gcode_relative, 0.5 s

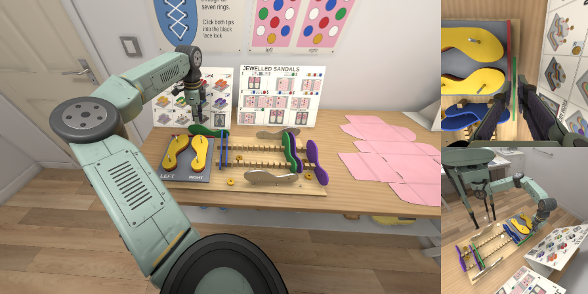R 788 137 116, 1 0 -100, 100 0 1, 12. Base. Head 3 45. Camera 237 4 496, 71 4 -71, 5 -100 0

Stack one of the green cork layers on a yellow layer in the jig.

G91 G1 X-0.4 Y0.5 Z-22.9 A0.0 B0.0 C-0.4 S11.6
